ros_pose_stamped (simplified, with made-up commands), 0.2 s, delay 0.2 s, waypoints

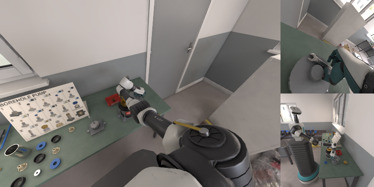R 544 -391 78, -2 -4 -100, -42 -91 5, 11, tips 17 29 106, 18 66 107, 6 43 74, -10 40 66, -21 39 60. Base. Head -35 45. Camera 63 -50 716, 57 -40 -71, -57 -82 0
pose: {position: {x: 0.5444, y: -0.3907, z: 0.0778}, orientation: {x: 0.977, y: -0.213, z: -0.007, w: 0.025}}
gripper: {position: 0.0108}
thumb: {thumb_x: 0.0171, thumb_y: 0.0287, thumb_z: 0.1063}
index: {index_x: 0.0177, index_y: 0.0656, index_z: 0.1074}
middle: {middle_x: 0.0062, middle_y: 0.0433, middle_z: 0.0742}
ring: {ring_x: -0.0097, ring_y: 0.0397, ring_z: 0.0662}
little: {little_x: -0.0213, little_y: 0.0389, little_z: 0.0599}
base: {forward: 0.0000, left: 0.0000, turn_left: 0.000}
head: {pan: -0.611, tilt: 0.786}

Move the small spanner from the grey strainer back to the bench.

pose: {position: {x: 0.5439, y: -0.3904, z: 0.0688}, orientation: {x: 0.977, y: -0.213, z: -0.007, w: 0.024}}
thumb: {thumb_x: 0.0170, thumb_y: 0.0291, thumb_z: 0.1053}
index: {index_x: 0.0174, index_y: 0.0661, index_z: 0.1078}
middle: {middle_x: 0.0061, middle_y: 0.0435, middle_z: 0.0741}
ring: {ring_x: -0.0098, ring_y: 0.0399, ring_z: 0.0653}
little: {little_x: -0.0210, little_y: 0.0390, little_z: 0.0587}
base: {forward: -0.0001, left: 0.0001, turn_left: 0.000}
